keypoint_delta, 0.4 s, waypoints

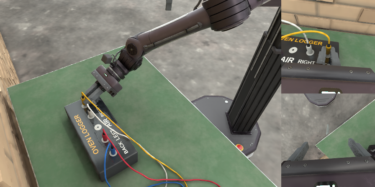R 103 395 845, 0 100 0, -4 0 -100, 110. L -187 592 514, -74 41 -54, -59 0 81, 11. Camera 683, 0 74 68, 100 0 0

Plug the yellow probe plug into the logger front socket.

R500500500 L504522499508508495495508513
